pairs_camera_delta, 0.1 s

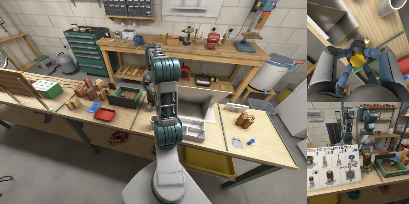R -12 -96 841, 0 71 71, -100 -6 5, 53, tips 0 -36 157, 36 0 157, 0 36 157, -36 0 157. Base. Camera 713, 0 -71 -71

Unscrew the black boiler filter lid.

position x=+0 y=+0 z=+0 rotation rx=+0.0 ry=-0.1 rz=-0.1 grip=-7 thumb thumb_x=+0 thumb_y=+4 thumb_z=+0 index index_x=-5 index_y=+0 index_z=+0 middle middle_x=+0 middle_y=-4 middle_z=+0 ring ring_x=+5 ring_y=+0 ring_z=+0 | base forward=+0 left=+0 turn_left=+0.0
